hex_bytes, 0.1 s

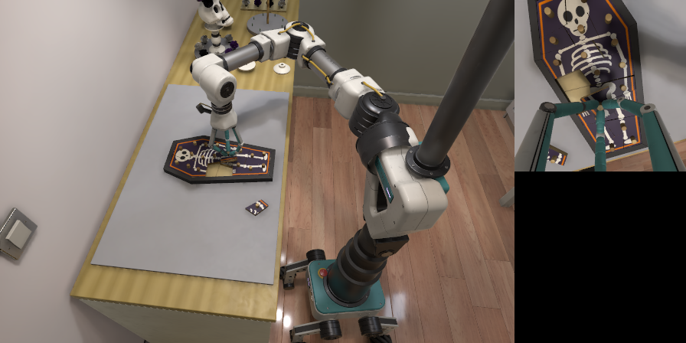R -104 843 707, 1 100 0, 82 -1 57, 5, tips 0 -9 198, 7 5 198, -8 5 198. Base. Camera 920, 0 80 60, 100 1 0

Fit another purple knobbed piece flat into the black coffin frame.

7B97A68437EA80F84ED60800800800800800800800800800800800800
